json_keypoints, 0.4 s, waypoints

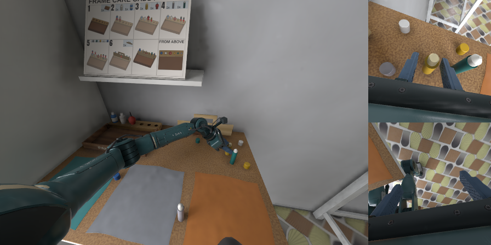R 255 -352 180, 0 1 -100, 0 -100 -1, 110. L 596 -48 42, 23 -73 -65, -96 -29 -1, 42. Base. Head 18 33. Camera 114 27 473, 80 26 -55, 31 -95 0
{"right": {"points": [255.6, -352.8, 300.3, 255.3, -286.9, 180.8, 255.2, -416.9, 179.8]}, "left": {"points": [568.7, 39.6, 119.4, 566.2, -56.7, 41.3, 625.8, -38.4, 41.8]}, "base": [0.0, 0.0, 0.000], "head": [0.314, 0.578]}

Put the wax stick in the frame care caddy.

{"left": {"points": [569.4, 39.7, 119.7, 571.9, -55.0, 41.6, 621.6, -39.7, 42.0]}}
